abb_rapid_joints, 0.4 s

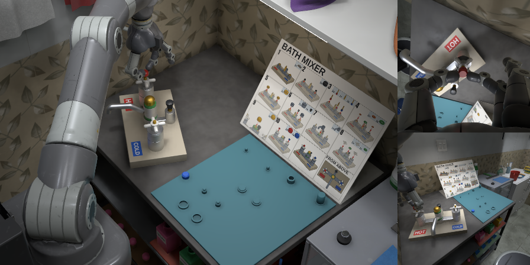R joints -43 65 -5 48 -18 80 0, 623 485 155, -1 0 -100, 96 27 -1, 14, tips 0 -21 158, 30 95 177, 0 16 160, -30 95 176. Torso joints 879. Base. Camera -219 -719 1343, 47 53 -71, 75 -66 0
MoveAbsJ [-42.7,64.5,-4.9,48.1,-18.1,80.4,0.1], vmax, fine, tool0;
g_MoveTo 13.9;
Set_thumb [0.0,-21.3,158.2];
Set_index [30.3,94.6,176.6];
Set_middle [0.0,15.9,160.1];
Set_ring [-30.3,94.8,176.0];
Set_torso [879.0];
Set_base [0.0,0.0,0.0];

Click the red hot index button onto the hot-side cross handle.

MoveAbsJ [-42.7,65.1,-4.7,48.3,-17.7,79.1,0.5], vmax, fine, tool0;
g_MoveTo 0.0;
Set_thumb [0.0,-15.5,155.1];
Set_index [30.3,94.5,176.7];
Set_middle [0.0,7.9,156.1];
Set_ring [-30.3,94.9,175.9];
